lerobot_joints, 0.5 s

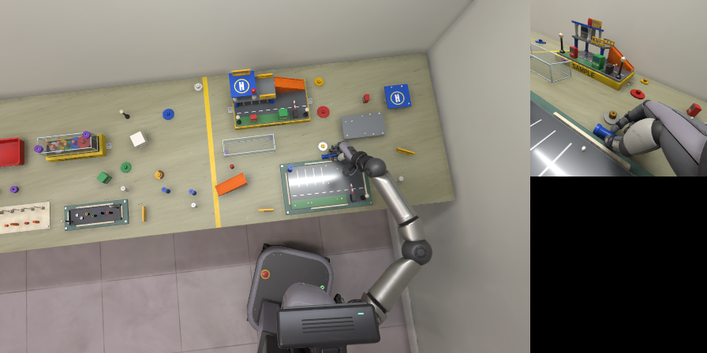R joints 98 34 82 76 -65 -43 22, 604 13 21, -21 49 -84, 92 39 0, 0, tips 13 30 104, 13 48 105, 5 36 62, -8 34 55. Torso joints 549. Base. Camera 265 185 1319, 16 4 -99, 22 -98 0
{"j1.pos": 97.7, "j2.pos": 33.9, "j3.pos": 81.8, "j4.pos": 75.8, "j5.pos": -64.8, "j6.pos": -42.9, "j7.pos": 21.5, "grip.pos": 0, "thumb_x.pos": 12.8, "thumb_y.pos": 29.8, "thumb_z.pos": 104.4, "index_x.pos": 13.3, "index_y.pos": 48.4, "index_z.pos": 105.0, "middle_x.pos": 5.3, "middle_y.pos": 36.4, "middle_z.pos": 62.4, "ring_x.pos": -8.5, "ring_y.pos": 33.9, "ring_z.pos": 55.3, "t1.pos": 549.3, "forward.pos": 0.0, "left.pos": 0.0, "turn_left.pos": 0.0}

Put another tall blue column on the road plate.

{"j1.pos": 95.5, "j2.pos": 32.5, "j3.pos": 85.0, "j4.pos": 71.3, "j5.pos": -64.8, "j6.pos": -45.5, "j7.pos": 18.6, "grip.pos": 0, "thumb_x.pos": 12.0, "thumb_y.pos": 29.8, "thumb_z.pos": 104.5, "index_x.pos": 13.3, "index_y.pos": 49.4, "index_z.pos": 106.0, "middle_x.pos": 5.2, "middle_y.pos": 36.6, "middle_z.pos": 62.1, "ring_x.pos": -8.5, "ring_y.pos": 33.8, "ring_z.pos": 54.8, "t1.pos": 549.2, "forward.pos": -0.1, "left.pos": -0.1, "turn_left.pos": 0.0}
